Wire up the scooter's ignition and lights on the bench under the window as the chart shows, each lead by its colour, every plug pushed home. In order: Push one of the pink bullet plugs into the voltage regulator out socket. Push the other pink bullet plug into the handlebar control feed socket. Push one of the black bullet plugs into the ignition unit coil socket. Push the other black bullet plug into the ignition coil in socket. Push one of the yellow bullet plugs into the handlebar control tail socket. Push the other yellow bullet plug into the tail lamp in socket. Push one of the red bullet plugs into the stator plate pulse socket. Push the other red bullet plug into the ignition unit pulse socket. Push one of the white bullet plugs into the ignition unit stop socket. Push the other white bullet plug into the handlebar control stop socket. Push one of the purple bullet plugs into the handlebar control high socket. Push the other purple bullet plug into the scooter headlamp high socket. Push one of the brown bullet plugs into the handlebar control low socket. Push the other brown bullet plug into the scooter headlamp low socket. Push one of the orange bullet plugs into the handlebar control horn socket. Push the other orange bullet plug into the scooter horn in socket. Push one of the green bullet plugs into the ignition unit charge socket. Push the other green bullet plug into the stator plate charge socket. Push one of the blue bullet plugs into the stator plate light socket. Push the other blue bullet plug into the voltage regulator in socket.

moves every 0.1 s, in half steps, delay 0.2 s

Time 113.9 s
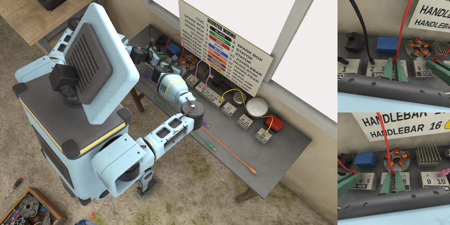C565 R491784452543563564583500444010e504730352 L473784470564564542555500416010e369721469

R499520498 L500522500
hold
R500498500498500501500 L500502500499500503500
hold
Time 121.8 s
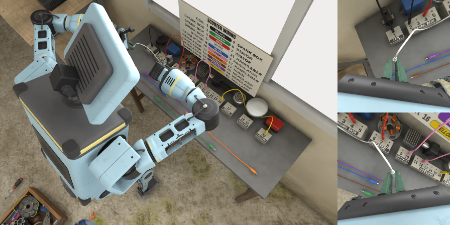C565 R486768421531587539595475479010e517707341 L429769479539587530523523405010e331705468

R481472529550534506500 L525472488496470452500
R483476524541528506500 L520476490496476461500
R491486514526516505500 L512486493497484475500
R498494507511508502500 L506494498499492487500
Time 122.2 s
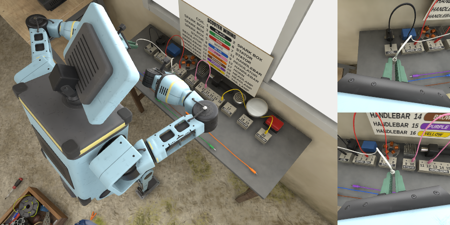C565 R482762427539571558587492452010e516712343 L434763476559572538548507412010e327708466

R501498502 L504498499
hold
hold
hold
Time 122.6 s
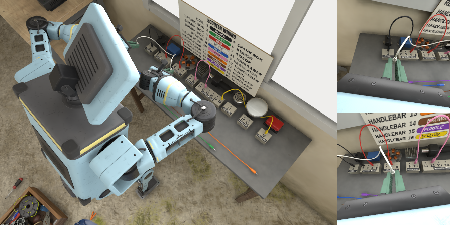C565 R480760429542565563583500444010e515715344 L436761475564565541555500416010e326710466

B500498500
B500494500
B500487500
B500480500
B500474500
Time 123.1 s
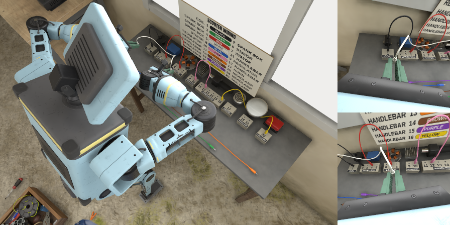C565 R481760428542565563583500444010e516715342 L437761474564565541555500416010e328710464

B500470500
B500468500
B500466500
B500466500
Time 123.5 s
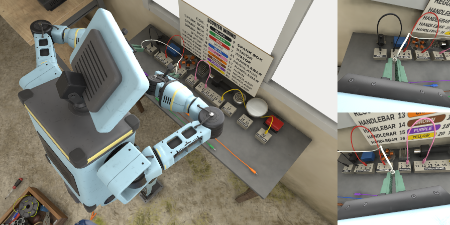C565 R490760420542565563583500444010e525715333 L445761465564565541555500416010e337710455

B500468500
B500471500
B500476500
B500481500
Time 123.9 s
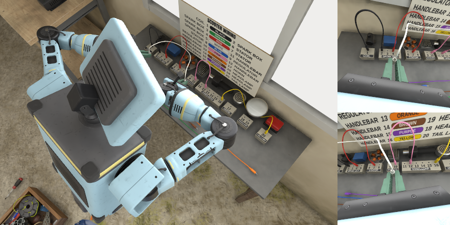C565 R500760409542565563583500444010e535715323 L455761455564565541555500416010e347710446

B500487500
hold
hold
hold
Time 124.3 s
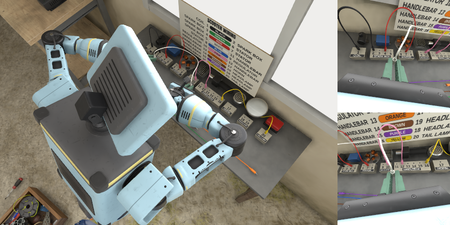C565 R505760404542565563583500444010e539715319 L460761450564565542555500416010e351710441

hold
hold
hold
hold
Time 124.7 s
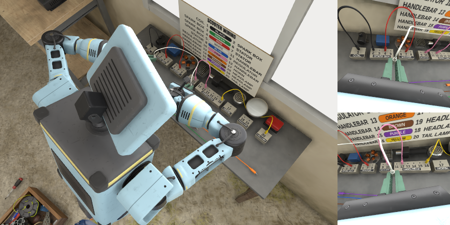C565 R504760405542565563583500444010e539715320 L460761450564565541555500416010e351710441

hold
R503504503 L503504503
R507510508 L509508507
R520524524 L523524521
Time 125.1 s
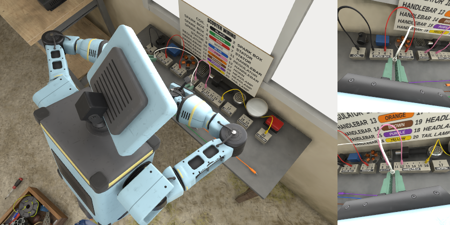C565 R505760405542565563583500444010e539715319 L460761450564565541555500416010e351710441

R532538539 L537538535
R544552552e490522508 L550552545
R548558557e485522512 L555556547502500499500
R546554553502500499500e484524515 L552552546
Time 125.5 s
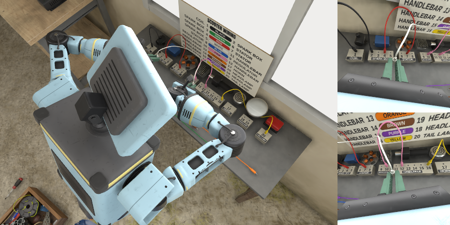C565 R510767411542565563583500444010e538719320 L466767455564565541555500416010e359713444

R539546545 L545544538
R524532529 L529530525
R512512515 L513512512
L503504503
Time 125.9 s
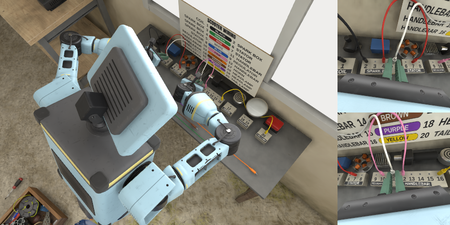C565 R519778422543565563583500444010e535724323 L477778464564565541554500416010e369718445

hold
R500500500 L500500500
hold
hold
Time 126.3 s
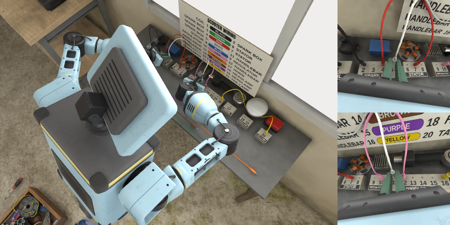C565 R520778423543564564583500444010e534724323 L478779465564564542555500416010e370718445

hold
R498502501 L500502500
R497506503 L499506503
R497510503 L499510503
R498510501 L500510500
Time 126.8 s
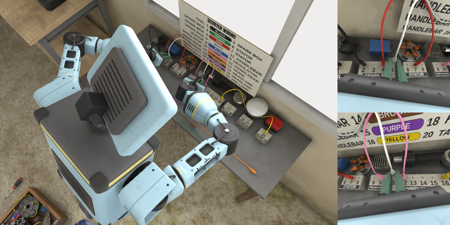C565 R520779423543564564583500444010e534724324 L478780465564565542555500416010e370718445

R500510500 L500510500
R502512499 L500510500
R500512500 L500512500
R500510500 L500512500
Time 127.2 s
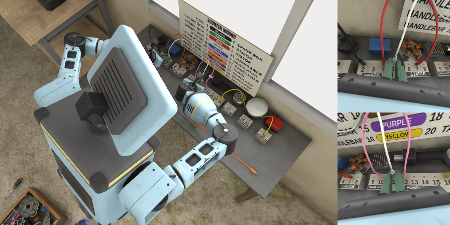C565 R520781423543564564583500444010e533726324 L478782465564565542555500416010e370719445

R500510500 L498512501
R500512500 L498512501
R499514498 L498516501e504500500
R499516498 L498516501e504500500
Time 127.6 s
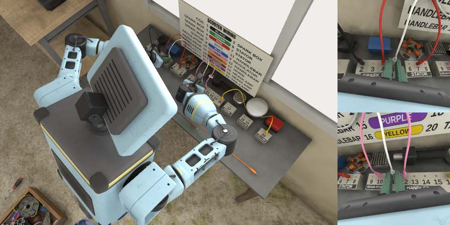C565 R520783423543564564583501444010e533727324 L478784465565564542554500416010e370721445

R499516498 L498518501e504504500
R499520498 L498520501e504508500
R500520500 L498522501e504506500
R500516500496500501500
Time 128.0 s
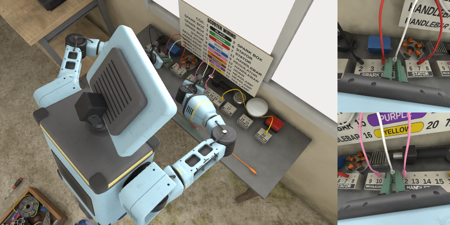C565 R520785423543563565583501444010e533729324 L478785465565563542554500416010e371721445

hold
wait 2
R499516498
R499518498
R499520498
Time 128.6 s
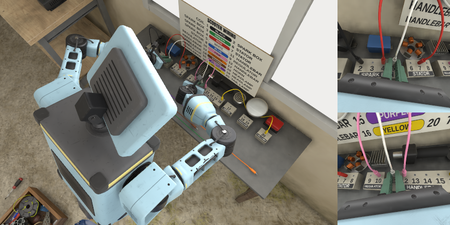C565 R520785423543563564583500444010e532729324 L478786465565563542555500416010e371721445

R500518500 L498512501499500503500
R500510500496500501500e499494503 L498506501
R500502500498500501515e501490502 L500502500500500500514
R498500501498500501508 L500500500500500500508
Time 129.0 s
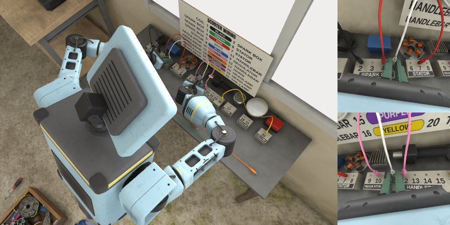C565 R520785423543563565583500444010e532729324 L478786465565563542555500416010e371721445

hold
hold
hold
R499500498 L497498499
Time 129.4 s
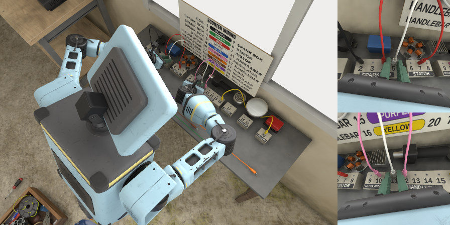C565 R519785423543563564583500444018e532728324 L478785465565563542555500416018e371721445

R498496494 L494496496
R489484483 L482484488
R480470469 L470470479
R469454452 L452454469
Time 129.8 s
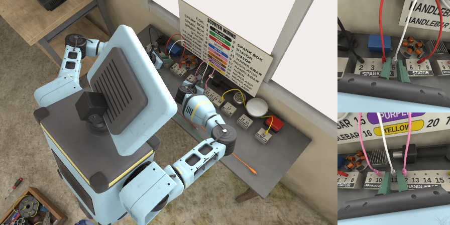C565 R518784422543563564583500444018e533727323 L476784464565563542554500416018e369720445

R460444441500500500526e524470480 L440444461498500501526
R460444436494496500500e524462480 L438446457500504506500
R467452438485492499500e522460481 L444454460501510514500
R485474444471482498500e519456484 L456476470501518530500
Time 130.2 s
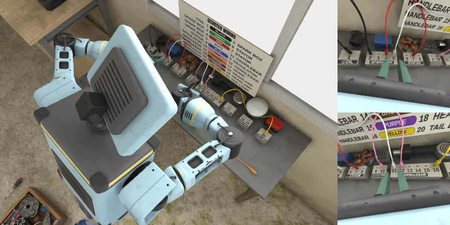C565 R511773410542564564584499445036e538722319 L465773457565564542554501416037e356715443

R500498451455474496500e518450485 L468500478502526544500
R510514455447466495500e512450491 L477514485504534554500
R513516456442464495500 L480518488503538559500
R514520454438462496500 L479522489504538561500
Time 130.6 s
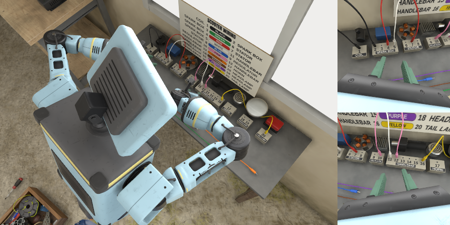C565 R509770398534579550592483464044e542711315 L457770452551579534535517408044e354708443

R517516455438462496500 L480518493506538560500e562474517
R518518452440464493500 L478520493504536561500e572474515
R518516452440462493500 L478516493504536561500e580476512
R520514452440462493500 L476516494504538561500
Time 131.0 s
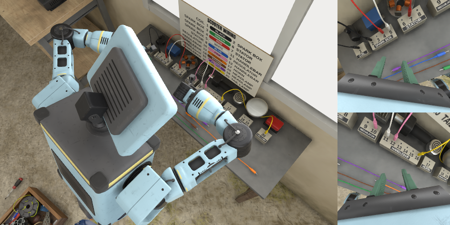C565 R513774388528594519596471501044e541704317 L452775450520594528497529404044e367703446

R520512452440462495500 L477514496506538560500
R521510453440462493500 L477512496507536562500
R521514455440464493500 L480512497506536560500
R519522460442466495500 L482520498505536556500
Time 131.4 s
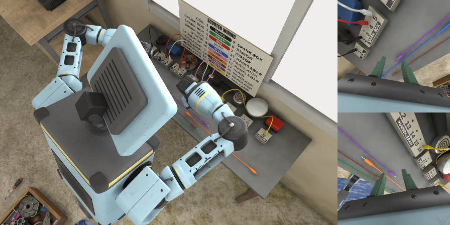C565 R517777379530595489590475535044e538702321 L448778449489595531463525410044e379701447

R515532466447466495500 L483532500505532552500
R509542479457472495500 L487542501506526543500e574518486
R504546488468480495500 L494546502504520533500
R502534495481488496500 L499534503502512521500
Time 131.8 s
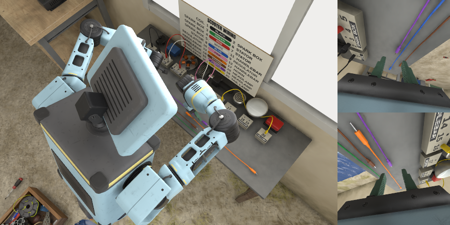C565 R520783371541581459575495566044e530707331 L443785449460581542434506426044e400703445

R502518499491494499500 L498518501502506510500
L500504500
L499502498
hold
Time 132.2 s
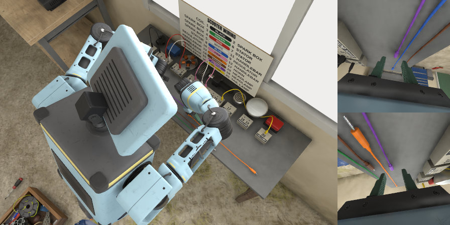C565 R521788370545576454571501570044e527711334 L443789449455576546429500430044e406705443

hold
R503506492502498499474 L494508502500500500472
R505512485 L489514504500502500500
R504516488 L491518504
R500516496 L499516503
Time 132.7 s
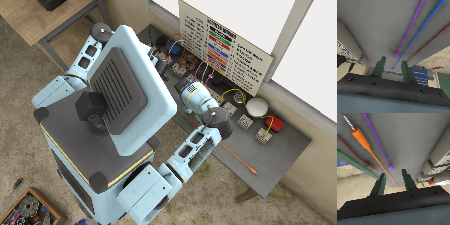C565 R521788370545577454571500570040e527711334 L443790449455576546429500430037e406706443

R500518500 L501516502
R500518500 L500516500
R500516500 L499514498
R500512500 L502512499
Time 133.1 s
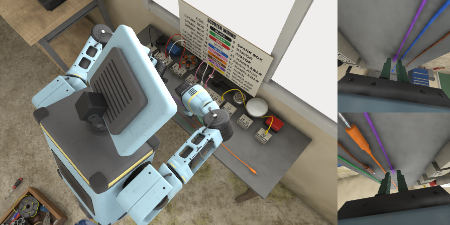C565 R522793368545577455571500571018e528714333 L442794450455576546428500430016e405709443

hold
R500504500500500500482 L500508500497500499485
hold
hold
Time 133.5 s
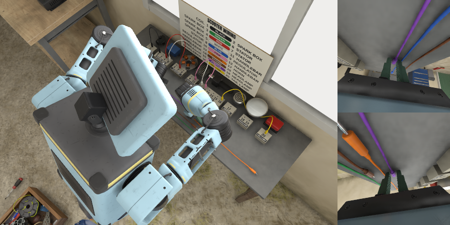C565 R522794368546577455571500571016e527715334 L442795450455576547428500430015e406709443

hold
hold
R501500504503500501500 L499504498499498496500
R500492504507504502500 L502496495497496493500
R494470511518512502500e518470486 L509474490495490482500
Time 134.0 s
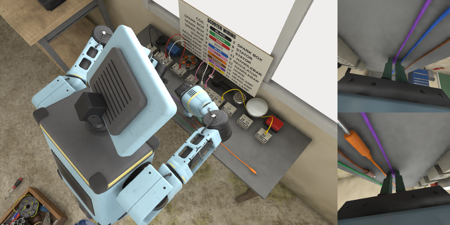C565 R521794368545577455571500571010e527715333 L442795450456577546429501430010e405709443

R489448515531520503500e529452476 L519450484497480469500
R494438511542526503500 L535438469497472458500
R506442504547532505500 L555442455496468452500e472470505
R528454495552534508500 L582454440495466448500e498482501
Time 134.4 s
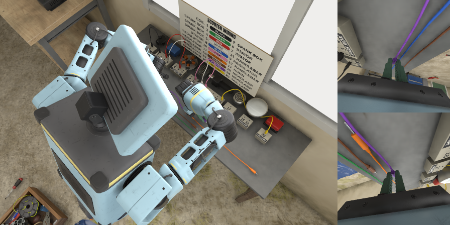C565 R520787371540584464578489562010e531709331 L445788447465585540437510423010e400706445

R544468487556536506500 L603466428494466445500e518496497
R551476478556536506500 L611476421494466445500e532506494
R554472479556536506500 L615472421495464442500e539508489
R554474479556536506500 L614474419495464442500e546514486
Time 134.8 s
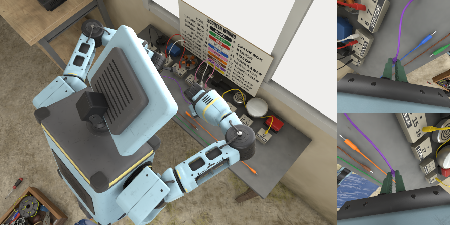C565 R528777368530595495592472528010e547701307 L466778431495595530470527408010e401702445

R554474479556536506500 L615474421495464442500e554518483
R556474478556536506500 L613474422495464444500e560522479
R558472478555536504500 L613472422495464444500e566526472
R558470478555534504500 L614470424497464441500e574530465
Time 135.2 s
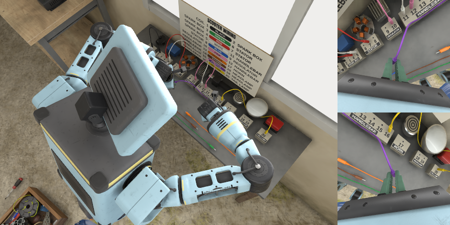C565 R539771364529592527596473490010e553702280 L490772414528592528508527404010e413706441

R559472475556534506500 L612470424497466441500e580536456
R560472477555534504500 L610472429497466443500e580538447
R557476482551532504500 L605476440497468448500e577538440
R552500501537524503500 L592500466497476460500e562540444
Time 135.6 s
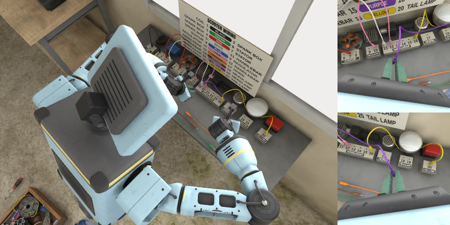C565 R552764359536576554589488457010e551707256 L514765397555576535542512410010e429712432

R551526521524516501500 L578524496499486475500e540538459
R548546541 L566546526499494487500e521534472
R545558549 L557558542500498496500e513532478
R540554547500500500500 L547556544e510528481
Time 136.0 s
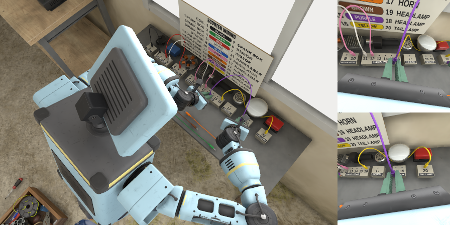C565 R563768363543565563583500444010e550713254 L532768394564565541554499416010e439720422

R532548539 L538552537e510524481
R518532525 L525534525
R510516513 L510516515
L501508508
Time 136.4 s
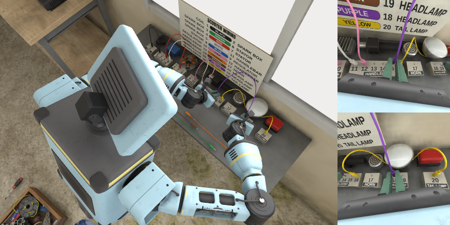C565 R570778371543564563583500444010e551717263 L541778401565564541555499416010e441725418

hold
hold
hold
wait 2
R499502503 L499504498
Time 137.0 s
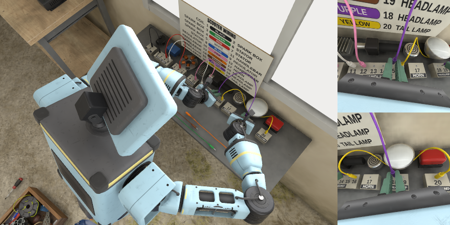C565 R570779372543564563583500444010e551717264 L541779402565564542554500416010e441725418

R498506505 L499506496
R498506505 L497508497
R499506503 L497508499
R499508503 L498508501
R500510500 L500508500
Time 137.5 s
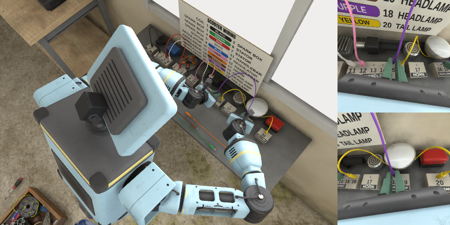C565 R570780372543564563583500444010e551718265 L540780401564564542555500416010e441726418

R500508500 L500510500
R500510500 L500510500
R500510500 L500510500
R500510500 L500510500
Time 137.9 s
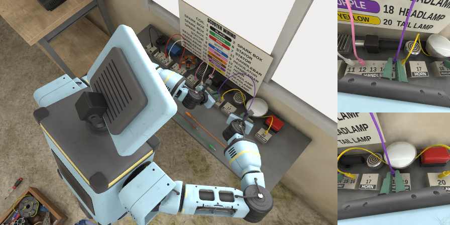C565 R570781373543564563583500444010e551719266 L540783401564564542555500416010e441728417

R499514498 L500512500
R497514499 L498512501
R497514499 L498512501
R497514499 L498512501
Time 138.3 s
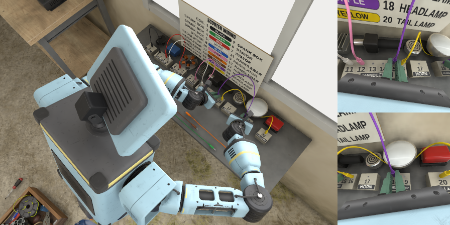C565 R570783373543564564583500444010e551721266 L540784401565564542554499416010e441729417

R497518499 L498516501
R497520499 L498518501
R497522499 L500520500
R497520499 L500518500
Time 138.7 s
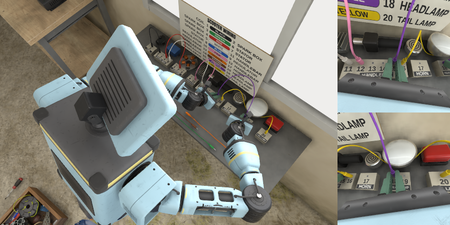C565 R570784373544563564583500444010e551721266 L540785401565563542554499416010e441729417

hold
hold
R498510501498500501500 L500508500501500502500
R500502500500500500514 L500502500500500500514
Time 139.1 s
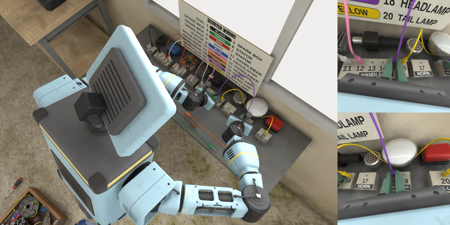C565 R570785373544563564583500444010e551722266 L540786401565563542555499416010e441730416

R500500500500500500508 L500500500500500500508
hold
hold
hold
